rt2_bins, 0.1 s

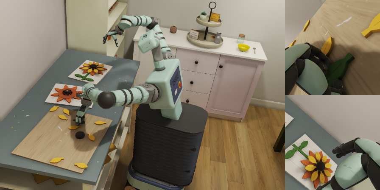R 516 -111 299, 0 0 -100, 100 0 0, 81, tips 13 -10 103, 18 89 104, 3 90 105. L 459 416 6, 0 2 -100, 7 -100 -2, 17, tips 14 -18 90, 14 -59 91, 5 -37 59. Base. Camera -250 1630 1173, 23 -80 -56, -94 -34 10

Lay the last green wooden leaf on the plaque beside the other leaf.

0 128 128 128 128 128 128 0 128 128 128 128 128 128 128 128 128 128 128 135 128 128 128 214 128 128 128 128 128 128 128 128 126 128 128 128
